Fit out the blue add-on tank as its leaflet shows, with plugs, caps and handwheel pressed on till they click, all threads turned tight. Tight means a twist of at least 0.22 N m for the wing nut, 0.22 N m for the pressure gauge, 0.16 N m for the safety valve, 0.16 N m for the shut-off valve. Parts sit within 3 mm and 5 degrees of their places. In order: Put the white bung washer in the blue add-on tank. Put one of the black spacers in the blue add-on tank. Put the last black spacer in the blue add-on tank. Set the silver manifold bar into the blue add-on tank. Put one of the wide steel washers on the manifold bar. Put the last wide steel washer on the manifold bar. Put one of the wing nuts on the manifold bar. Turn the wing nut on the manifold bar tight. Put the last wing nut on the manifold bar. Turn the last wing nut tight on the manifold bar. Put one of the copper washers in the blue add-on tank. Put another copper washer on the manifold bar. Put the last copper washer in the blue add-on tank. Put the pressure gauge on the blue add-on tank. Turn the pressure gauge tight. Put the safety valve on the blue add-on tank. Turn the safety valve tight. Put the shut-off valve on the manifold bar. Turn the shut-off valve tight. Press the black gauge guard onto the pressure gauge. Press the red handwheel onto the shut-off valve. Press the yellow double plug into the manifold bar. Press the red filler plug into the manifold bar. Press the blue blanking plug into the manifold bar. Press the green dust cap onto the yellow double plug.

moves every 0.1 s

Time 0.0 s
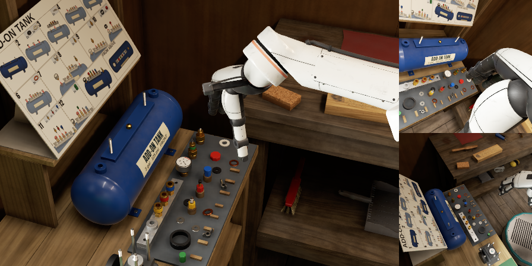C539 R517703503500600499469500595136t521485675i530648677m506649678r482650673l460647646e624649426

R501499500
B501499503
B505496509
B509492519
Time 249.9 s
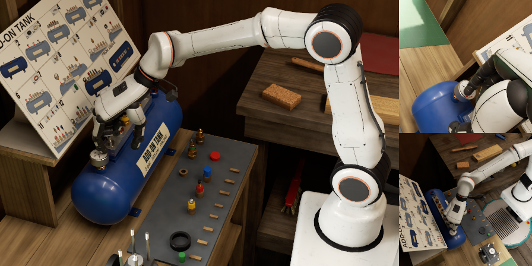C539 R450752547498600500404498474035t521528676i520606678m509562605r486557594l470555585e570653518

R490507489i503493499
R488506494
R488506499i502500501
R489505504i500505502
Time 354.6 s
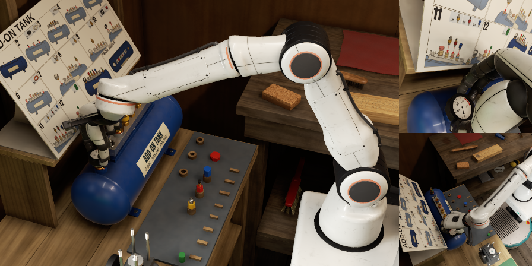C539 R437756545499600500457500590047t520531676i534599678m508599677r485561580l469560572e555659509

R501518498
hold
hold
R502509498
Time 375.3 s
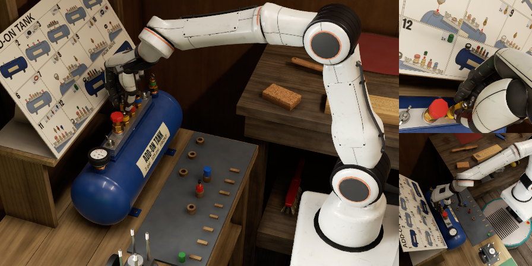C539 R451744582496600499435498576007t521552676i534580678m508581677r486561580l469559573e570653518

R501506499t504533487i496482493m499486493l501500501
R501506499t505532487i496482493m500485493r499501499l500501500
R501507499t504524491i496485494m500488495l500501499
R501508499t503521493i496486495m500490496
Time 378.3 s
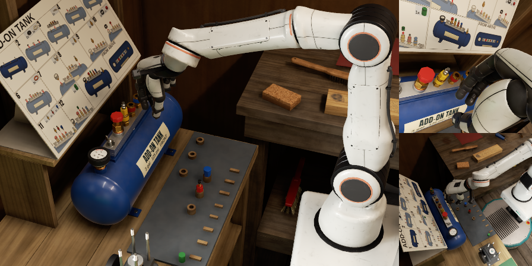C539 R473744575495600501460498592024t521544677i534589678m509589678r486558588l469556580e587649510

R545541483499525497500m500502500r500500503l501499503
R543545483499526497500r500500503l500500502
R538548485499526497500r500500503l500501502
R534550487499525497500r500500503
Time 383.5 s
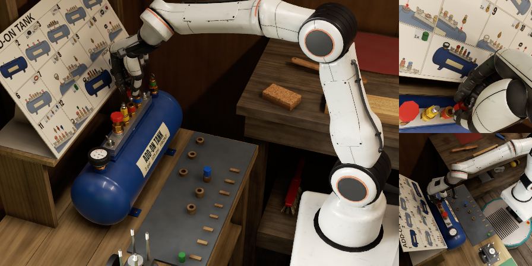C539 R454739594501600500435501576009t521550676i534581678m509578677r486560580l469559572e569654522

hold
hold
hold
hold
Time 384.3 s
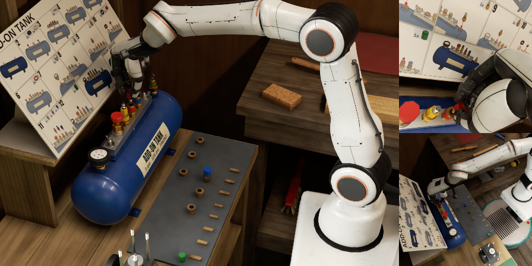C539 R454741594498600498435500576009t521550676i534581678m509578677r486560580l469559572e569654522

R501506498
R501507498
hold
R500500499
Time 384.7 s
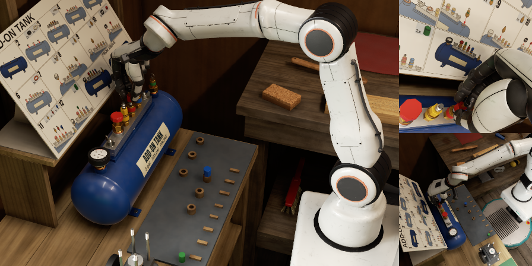C539 R454744594498600498435500576009t521550676i534581678m509578677r486560580l469559572e569654522

hold
hold
R501502498t503514496i498490497m500496498
R501505498t504525491i497485494m499491495r499500501l501500501
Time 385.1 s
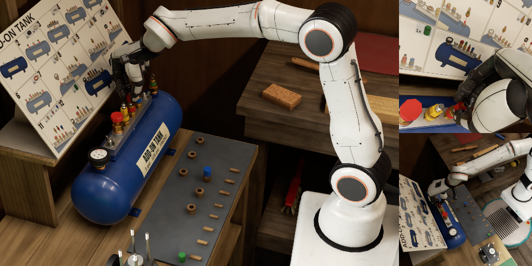C539 R454744594498600498435500576008t521550676i534581678m509578677r486560580l469559572e569655522

R501506499t505532488i496481493m499488494
R501506499t505532487i496481492r500501500
R501507499i495480492m500487494r500501499
R501508498l500500499
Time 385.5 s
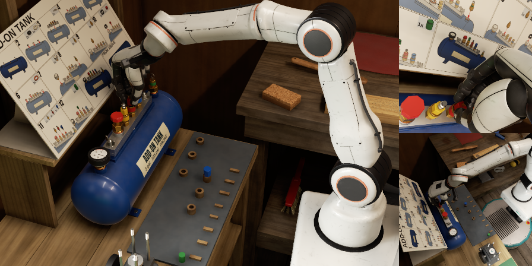C539 R454747594498600499435500576005t522552676i534580678m508577677r486561580l469559573e568655522

R500508499
R500512499t503531487i496483493m499486493
R500516498
R500518498
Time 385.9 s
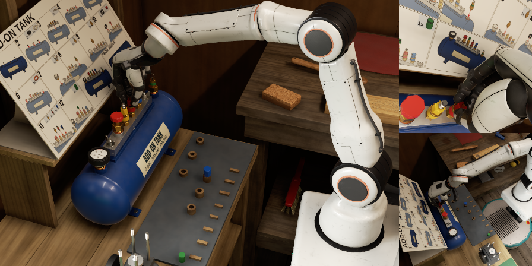C539 R454748594497600499435498576005t522551676i534578677m508576676r486561580l469559572e568655523

R500518498
hold
hold
R501510498
R501503498
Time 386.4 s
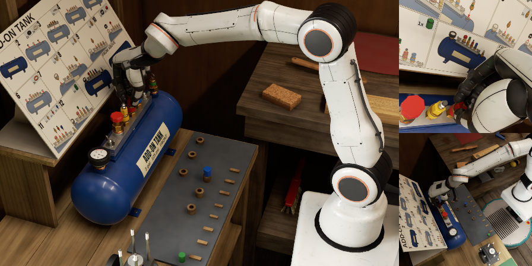C539 R454748594497600499435499576005t521551675i534578677m508576676r486561580l469559572e568655523

R501499498
R500496498
R500496499
R500496499
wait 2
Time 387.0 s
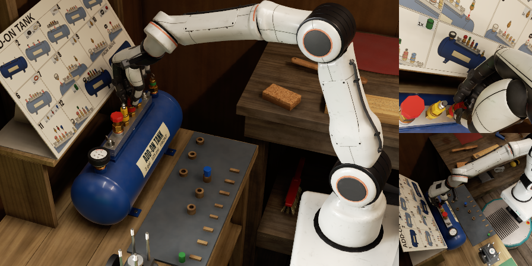C539 R454747594498600499435500576005t522551676i535579677m508577677r486561580l469559572e568655522

R500497499t502517495i498492497m500493497
R500498499t500499500i500499500m500499500
Ri500501500m500501500
R501496498t500499500i500502500m500502500
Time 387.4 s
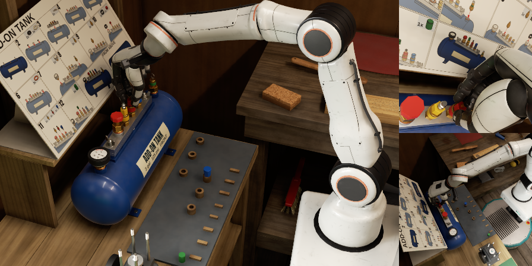C539 R454747594498600499435500576009t522548676i535580678m508577677r486561580l469559572e568655522

R501487498t500499500i500502500m500503500
R502476498t500498500i500502500m500503500
R513470496500497500500t500496500i499506500m500508500r500499502l501498504
R527474493500493500500t500497500r500497509
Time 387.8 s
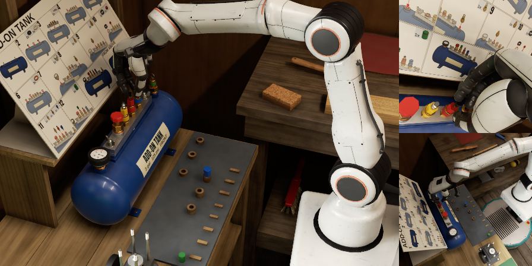C539 R458737593498600499432499574017t521546676i535585678m508584677r486560581l469558574e572653520

R540493491500488499500m501506501r500499507l501497508
R547513489500484499500t500498501i499503500m501504501r500499504l500499505
R545523489499483499500t500495500i500506500m501506500r500500503l500500505
R540524490499484499500t500495500i500505500m500505500l501500502
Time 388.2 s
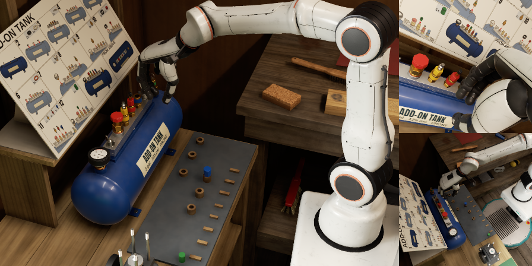C539 R477742589499600499417499556028t521542676i534591678m509591677r486558589l469556581e586650514

R533524492500485499500r500500503l501500502
R530525492499485499500r500500503l501500502
R530526493499484499500r500500503l500500502
R528526493500484500500
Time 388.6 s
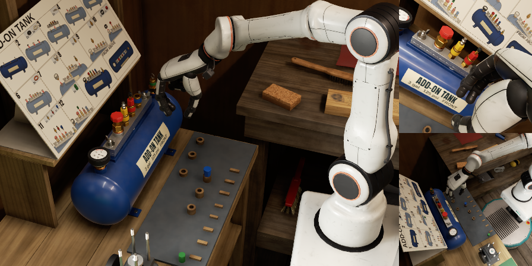C539 R489753586499600499406499534032t521540676i534593678m509593678r486558592l469556584e590649512

R527529493500484500500r500499502l501499501
R527531493499484499500
R527535494499483499500
R526540494500482499500
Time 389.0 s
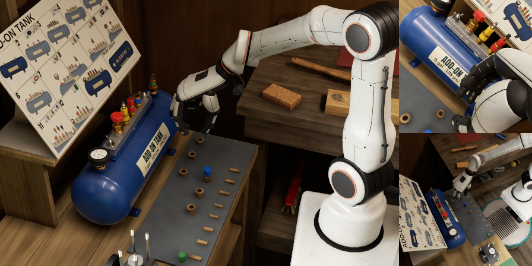C539 R501768583499600499400499509032t521540676i534593678m509593678r486557594l470555585e589649514

R523545494500483499500
R520548494500484499500
R514543496500487500500
R508535497500491500500
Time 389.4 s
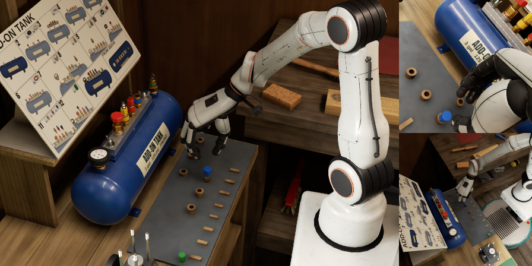C539 R508787582500600500401500487032t521540676i534593678m509593678r486557594l470555585e583652526

R505527498500495500500
R502519499500498500500
R501510499
hold
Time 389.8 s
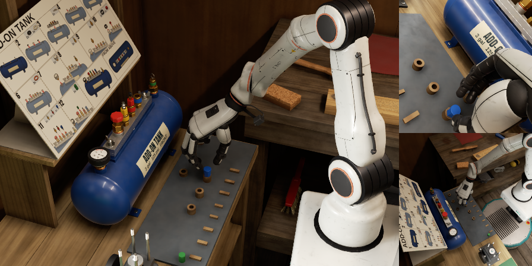C539 R509795582500600499401500484032t521540676i534593678m509593678r486557594l470555585e579655533

R501499499501500500500
hold
R501500499
R501506499
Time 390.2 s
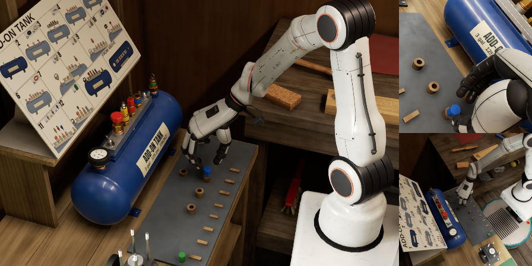C539 R509795582500600500401500484032t521540676i534593678m509593678r486557594l470555585e579654533

R501513499
R501515499
R501512499t500502500i500498500m500498500
R501511499t500504500i500496500m500496500
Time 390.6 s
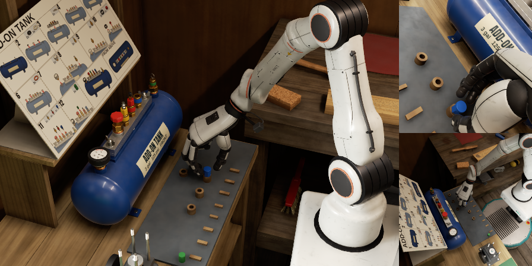C539 R509801582500600500401500484030t521541676i534592678m509592678r486557594l470555585e577656537

R501509499i500496500m500495500
R501505499t500503500i500495500m500495500
Rt500503500i500495500m500495500
Rt500503500i500495500m500495500
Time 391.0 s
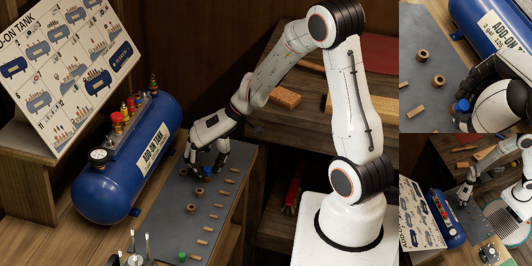C539 R509803582500600500401500484019t522545676i534586678m509585678r486557594l470555585e576657539

Rt500503500i500495500m500495500
Rt500503500i500495500m500495500
Rt500503500i500495500m500495500
Rt500501500i499499500m500500499
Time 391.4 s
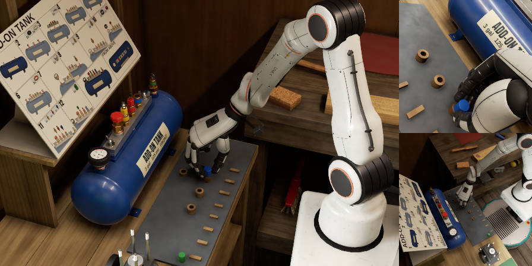C539 R509803582500600500401500484013t522546677i534582679m509581678r486557594l470555585e576657538

Rt500505499i499498499m500499499r500500499l500500499
R501499499t501510497i498496498m500497498r500500496l500500496
R500495499t501512497i499494498m500495498l501501496
R500490499i499494498r500500496l501501496
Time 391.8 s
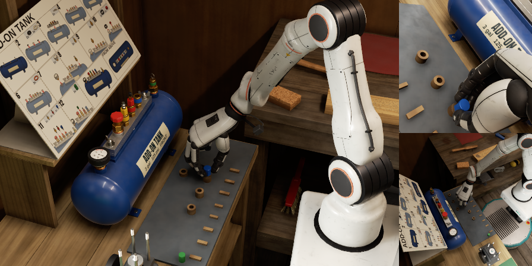C539 R509802582500600500401500484011t522549676i534582678m509581678r486557590l470556581e576657538

R501485499t501511497i499492498m500494498r500500496l501501496
R502480498r500500496
R503471498r500501496l500501497
R503463499500501500500r500501496l500501497
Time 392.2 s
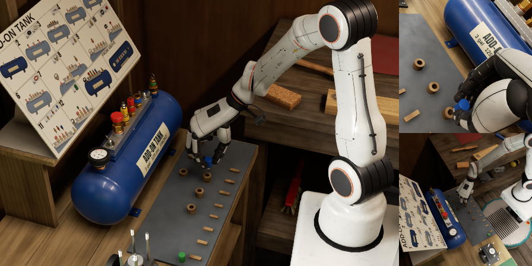C539 R510791582500600500401500484010t522549676i534581678m509580678r486558585l470557577e580654532

R496454502500502500500
R487448506500503499500r499501496l500501497
R477448511499503499500
R468451514499503499500
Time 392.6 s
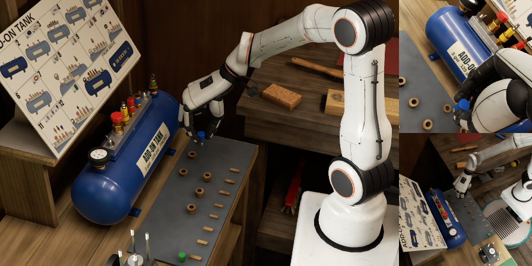C539 R502769585500600500401500488010t522549676i534581678m509580678r486559581l469558573e585651522

R463456516500503500500r500502498l500501499
R460459517500504500500
R457461519500504500500
R456465519500503501500
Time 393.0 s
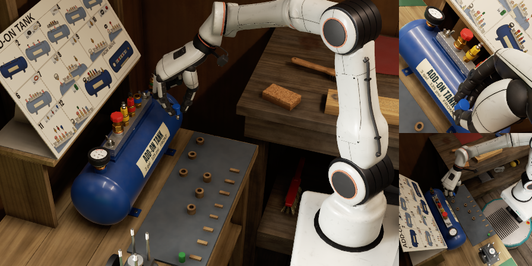C539 R484752594502600499400501494010t522549676i534581678m509580678r486560580l469559572e580652525

R453467519501503502500
R454471519501503501500
R460477516501503501500
R466483514
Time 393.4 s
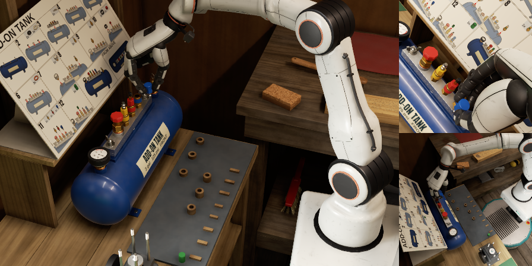C539 R465741602502600499400502498010t522549676i534581678m509580678r486560579l469559572e570657534

R474490510501501502500
R482496507
R491498503
hold
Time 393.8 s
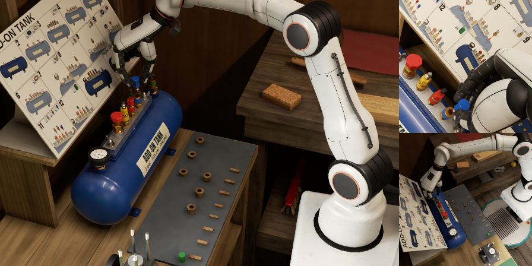C539 R457739605501600499400501498010t522549676i534581678m509580678r486560579l469559572e564661538

hold
hold
R502502498499500504500
R503504498498500507500
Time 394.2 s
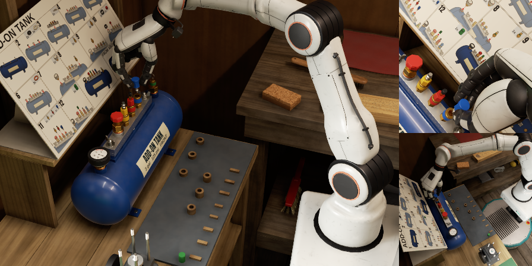C539 R458740604497600499400497498010t522549676i534581678m509580678r486560579l469559572e565661538

R503505499
R502506499
R501507498
R501507498
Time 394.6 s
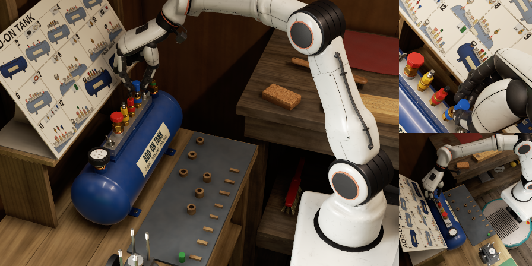C539 R458743605494600498400494499010t522549676i534581678m509580678r486560579l469559572e566660538

R501504499
hold
hold
hold
R501502498t501518494i498489496m499490496r500501501l501500501
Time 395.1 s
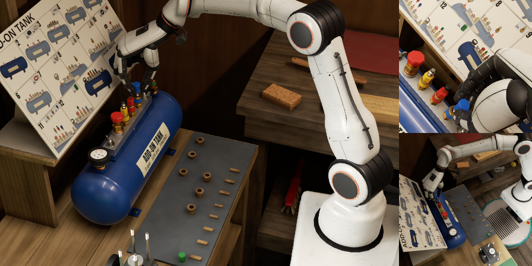C539 R458744605494600498400494499010t522549676i534581678m509580678r486560580l469559572e566660538

R501504498t503530489i496484494m499485493
R500506498t503531488i496483493m499484492r499501500
R501506499t503531488i496482493m499484492l500500499
R501507499
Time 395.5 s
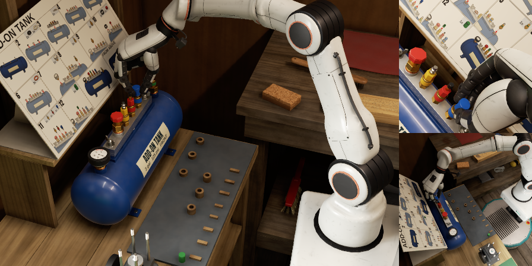C539 R458747605495600498400494499007t522551675i534580678m509579678r485561580l469559573e565661538

R501507499
R501508499r500500499
R501511498
R501515498
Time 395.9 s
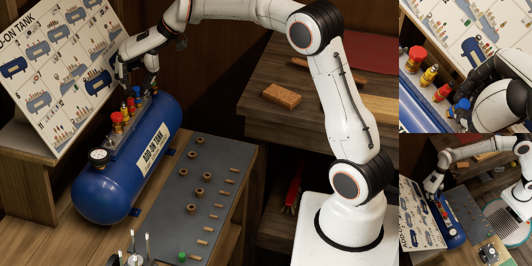C539 R458748605494600498400494499006t522552675i535579678m509579677r485561579l469559572e565661539

R501518498
hold
hold
R501509498
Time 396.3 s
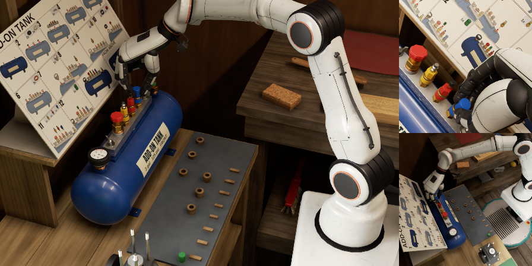C539 R458748605493600498400493499006t522552675i535579678m509578677r486561579l469559572e565661539

R501502498
R501499498
R501496498
hold
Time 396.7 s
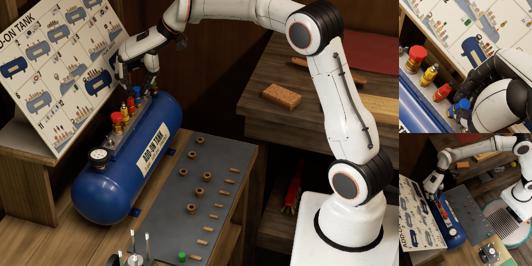C539 R458748605494600498400494499006t522551676i535579678m509578677r486561579l469559572e565661539

R500496498t503528489i496486494m499487493
Rt503531487i496484493m499485492
hold
Rt502524491i497488495m499489494
R501497498t500508498i498496499m499496499
R501499499t500499500i499501500m500501500
Rt500499500i500501500m500501500
R501497499t500499500i500502500m500502500
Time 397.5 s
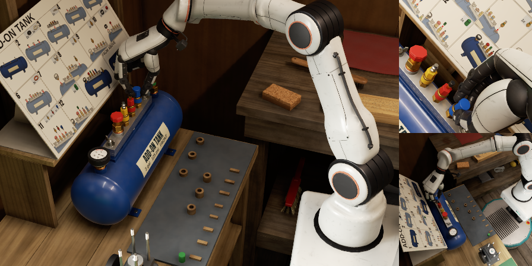C539 R458748605494600498400494499011t522549676i535581678m509580677r486561579l469559572e565661539

R501487499t500498500i500502500m500503500
R502476497500501500500t500495500i500507500m500508500r500499502l500499502
R505466486500503500500t500492500i500509499m500510499
R510466471500506500500i499508499r500497508l501497507
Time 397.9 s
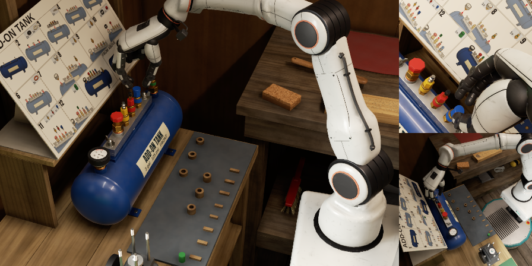C539 R459737601494600498400494502027t522542676i535590678m509590677r486560581l468558574e568659535

R515478457500509500500t500498500i499504500m500504500r500498506l501499504
R518492447500511499500i499500500l502498508
R518503445500513498500r500500503
R518508445500514498500r500500503l501499505
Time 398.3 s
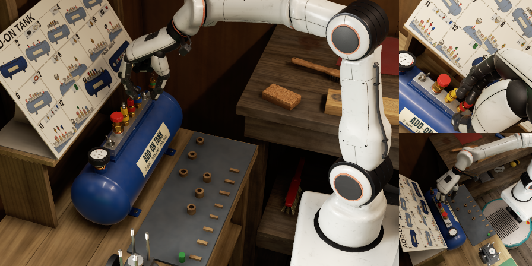C539 R467735579495600499402495521029t522541676i534591678m509592677r486558589l470555582e582650517

R517511450501513499500r500500503
R515512456500511499500r500500503l500500502
R513512461499511499500r500500503
R512512465500511499500
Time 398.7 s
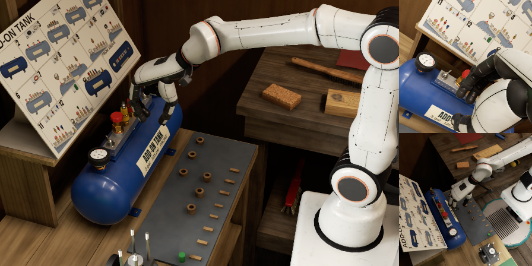C539 R473740561495600500408495539029t522542676i534591678m509592677r486558592l469555585e596649506

R511512466500510499500r500499502
R510512468499510499500
R510513470499510498500
R511515469499510498500
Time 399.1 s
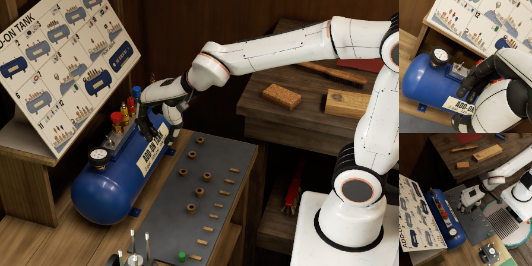C539 R478746547497600501415497553029t522542676i534591678m509592677r486557594l469555585e604649503

R510516469500510499500
R510518468500511499500
R511521467499512499500
R512525464499513499500
